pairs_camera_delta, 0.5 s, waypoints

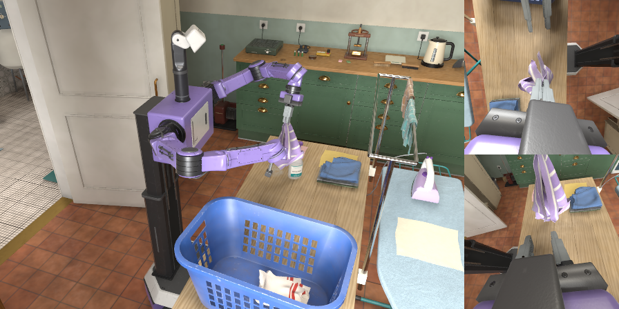R 190 -1 1662, 16 6 98, 98 10 -17, 38. L 244 -155 1737, -17 95 25, -85 -27 45, 3. Base. Camera 2032, -1 -85 -53

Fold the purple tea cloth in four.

R: position x=+4 y=-3 z=-2 rotation rx=+0.0 ry=-1.4 rz=-0.9 grip=-3 | L: position x=+0 y=+0 z=+0 rotation rx=+0.0 ry=+4.0 rz=+2.5 grip=+3 | base forward=+0 left=+0 turn_left=+0.0
